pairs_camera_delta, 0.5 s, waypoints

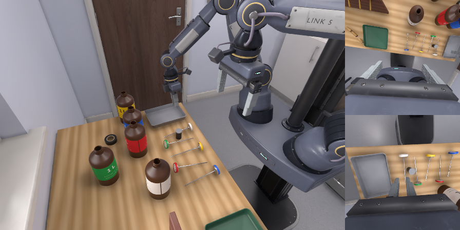R 15 -60 984, 15 84 52, 35 44 -82, 17. L 170 -46 549, 0 77 64, -40 -59 70, 110. Camera 764, 0 -77 -64

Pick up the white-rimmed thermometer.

R: position x=+28 y=+128 z=+69 rotation rx=-2.2 ry=+1.8 rz=-1.0 | L: position x=+0 y=+0 z=+0
